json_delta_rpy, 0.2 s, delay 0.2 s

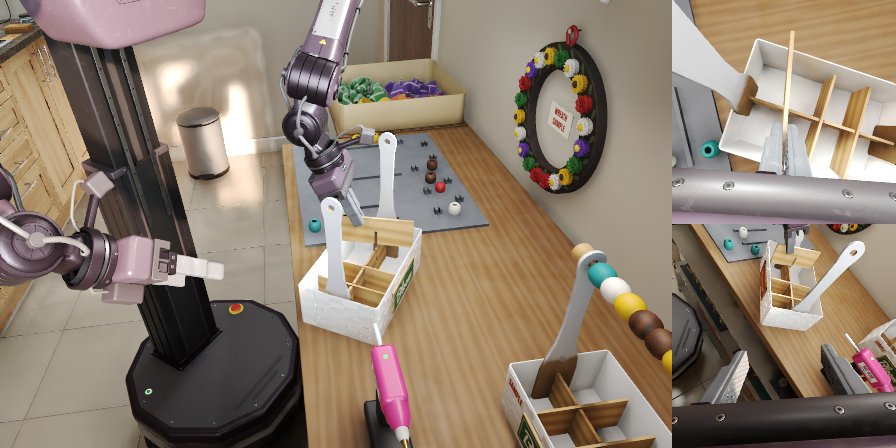R 438 -297 239, 25 74 -63, 89 9 46, 74. L 486 50 134, 39 14 -91, 33 -94 0, 3. Base. Camera 874 -604 656, -46 68 -57, 85 53 -5

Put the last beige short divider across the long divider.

{"right": {"position": {"x": 0.0, "y": 0.4, "z": 0.1}}, "left": {"position": {"x": -0.8, "y": 3.2, "z": -7.2}, "rotation": {"roll": 0.0, "pitch": -0.1, "yaw": -4.5}, "grip": 0.00}}
